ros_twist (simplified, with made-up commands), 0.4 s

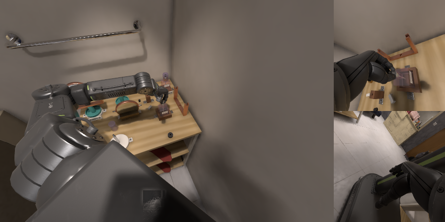R -6 -240 553, -3 13 -99, -93 35 7, 81, tips 13 -10 103, 18 89 104, 3 90 105, -11 90 102, -24 88 86. L 470 322 879, 0 1 -100, -99 10 0, 5, tips 13 -30 105, 20 -47 106, 5 -47 105, -8 -36 49, -18 -34 44. Base. Head 35 51. Camera 113 44 1362, 51 36 -78, 57 -82 0

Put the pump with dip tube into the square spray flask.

right_twist: {linear: {x: 0.000, y: 0.000, z: 0.000}, angular: {x: 0.00, y: 0.00, z: 0.00}}
right_gripper: {position: 0.081}
right_thumb: {thumb_x: 0.000, thumb_y: 0.000, thumb_z: 0.000}
right_index: {index_x: 0.000, index_y: 0.000, index_z: 0.000}
right_middle: {middle_x: 0.000, middle_y: 0.000, middle_z: 0.000}
right_ring: {ring_x: 0.000, ring_y: 0.000, ring_z: 0.000}
right_little: {little_x: 0.000, little_y: 0.000, little_z: 0.000}
left_twist: {linear: {x: -0.001, y: -0.001, z: -0.028}, angular: {x: 0.00, y: 0.00, z: 0.00}}
left_gripper: {position: 0.000}
left_thumb: {thumb_x: 0.000, thumb_y: 0.000, thumb_z: 0.000}
left_index: {index_x: 0.000, index_y: 0.000, index_z: 0.000}
left_middle: {middle_x: 0.000, middle_y: 0.000, middle_z: 0.000}
left_ring: {ring_x: 0.000, ring_y: 0.000, ring_z: 0.000}
left_little: {little_x: 0.000, little_y: 0.000, little_z: 0.000}
cmd_vel: {linear: {x: 0.000, y: 0.000}, angular: {z: 0.000}}
head: {pan: 0.00, tilt: 0.00}
